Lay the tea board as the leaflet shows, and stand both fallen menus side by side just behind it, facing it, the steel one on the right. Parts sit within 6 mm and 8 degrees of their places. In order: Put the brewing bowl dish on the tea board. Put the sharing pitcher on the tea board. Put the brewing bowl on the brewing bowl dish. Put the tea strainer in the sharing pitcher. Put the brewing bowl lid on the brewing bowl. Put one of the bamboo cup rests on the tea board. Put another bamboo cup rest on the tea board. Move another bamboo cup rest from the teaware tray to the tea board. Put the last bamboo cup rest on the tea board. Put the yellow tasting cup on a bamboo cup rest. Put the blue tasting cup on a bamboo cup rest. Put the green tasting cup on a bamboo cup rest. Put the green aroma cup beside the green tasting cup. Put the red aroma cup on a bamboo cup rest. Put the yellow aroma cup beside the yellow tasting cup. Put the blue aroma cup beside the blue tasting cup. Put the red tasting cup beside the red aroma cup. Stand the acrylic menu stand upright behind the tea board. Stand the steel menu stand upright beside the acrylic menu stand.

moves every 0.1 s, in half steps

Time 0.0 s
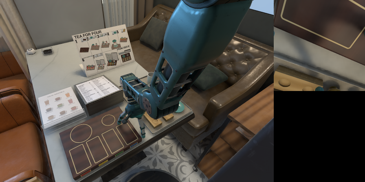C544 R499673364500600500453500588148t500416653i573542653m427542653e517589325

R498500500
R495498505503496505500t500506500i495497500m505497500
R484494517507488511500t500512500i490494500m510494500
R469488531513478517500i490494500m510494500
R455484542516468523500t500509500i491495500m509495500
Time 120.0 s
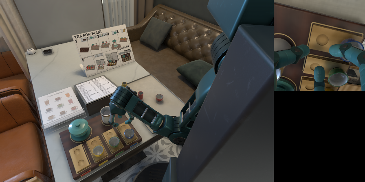C544 R483660361500600499523499403035t500474651i522513651m478513651e543633327

R529500598502526500500t500499501
R527500598502526500500
R527500598502526500500
R529500598502526500500
R529502598502526500500
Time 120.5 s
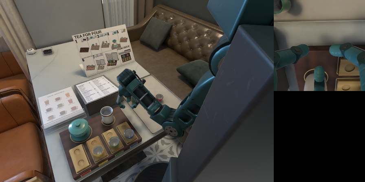C544 R491660388500600499499499400039t500472653i524514652m476514652e540632335

R527504598502526500500
R526508596502526500500
R527514590502524500500
R519522567502518500500
R510526541502510500500
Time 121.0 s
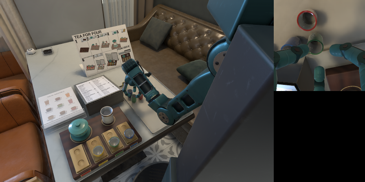C544 R497664410500600499479499402039t500472653i524514652m476514652e536629347

R505518519502504500500
hold
hold
hold
hold
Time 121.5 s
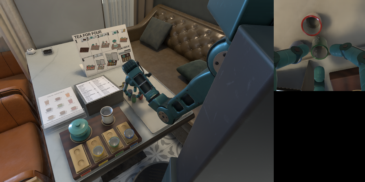C544 R498665411500600500478500403039t500472653i524514652m476514652e536628348

R500516500
R500532500
R500542498
R500546500
R500540500
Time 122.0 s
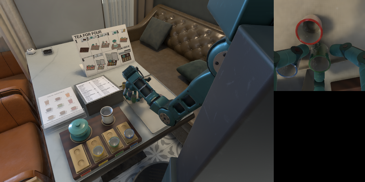C544 R498675411500600500478500403039t500472653i524514652m476514652e537629346

R502528500
R500516500
hold
hold
Rt500504500i498499500m502499500
Rt500506500i493496500m504498500
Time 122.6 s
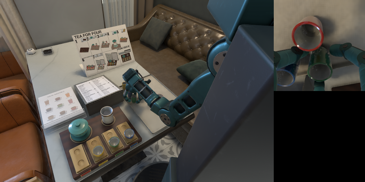C544 R498678411500600500478500403037t500474653i523513652m477514652e537629346

Ri496498500
Rt500506500i496497500m504498500
Rt500501500i499500500m502499500
Rt500504498i495497498m504498498
Rt500507497i490495496m509495496
Rt500510495i487493494m512493494
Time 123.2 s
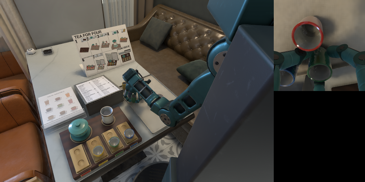C544 R498678411500600500478500403028t500478653i519511652m480512652e538629346

Rt500509496m511494495
Ri489494495
hold
hold
R499472496
R495442489500496500500
